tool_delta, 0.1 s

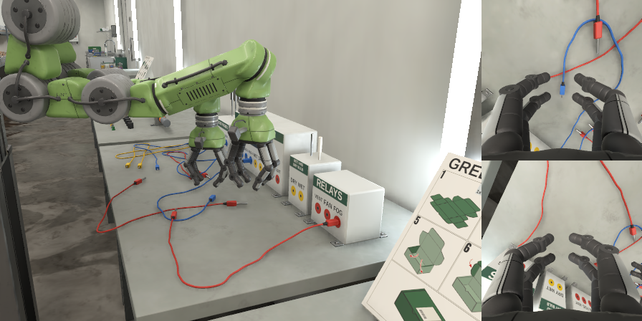R 24 307 867, 0 100 0, -89 0 46, 22, tips 18 -19 147, 18 19 146, -18 19 147, -18 -19 146. L -88 374 1066, 0 100 0, -98 0 21, 36, tips 18 26 146, 18 -26 146, -18 -26 147, -18 26 147. Base. Camera 454, 0 29 96, 100 0 0

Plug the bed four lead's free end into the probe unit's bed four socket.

R497502499500501500501t500499500i500500500m500501500r500500500 L497501500500501500501t500500500i500500500m500500500r500501500 B513537501
